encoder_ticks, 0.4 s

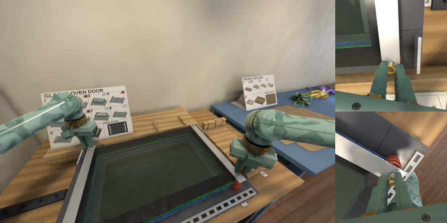R joints 116 60 -106 121 124 -100 117, 441 -265 147, 0 0 -100, -45 -90 0, 12. L joints 86 53 -65 84 122 -125 -105, 564 364 146, 0 0 -100, -4 100 0, 12. Torso joints 246. Base. Head 0 30. Camera 196 0 535, 87 0 -50, 0 -100 0
3364,2728,839,3425,3461,913,3382,12,3022,2646,1306,3005,3441,625,849,12,246,0,0,2048,2049,2389

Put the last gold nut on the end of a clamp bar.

3344,2726,836,3425,3435,931,3378,10,3001,2645,1312,3004,3417,646,833,10,246,0,0,2048,2049,2389
